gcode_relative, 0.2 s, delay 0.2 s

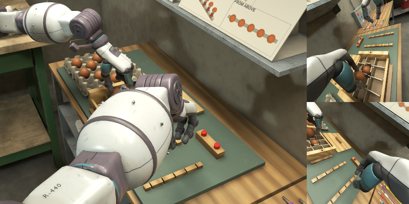R 718 -383 174, 0 0 -100, 96 29 0, 19, tips 21 38 153, 30 78 155, 6 77 155. L 742 -19 124, 0 0 -100, -64 77 0, 21, tips 21 -30 153, 22 -85 155, 9 -56 78. Base. Camera 258 -919 801, 47 66 -58, 83 -56 2

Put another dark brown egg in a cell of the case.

T1 G91 G1 X0.0 Y0.0 Z0.0 A0.0 B0.0 C0.0 S19.5
T2 G91 G1 X0.3 Y-0.4 Z-10.9 A0.0 B0.0 C0.0 S5.5
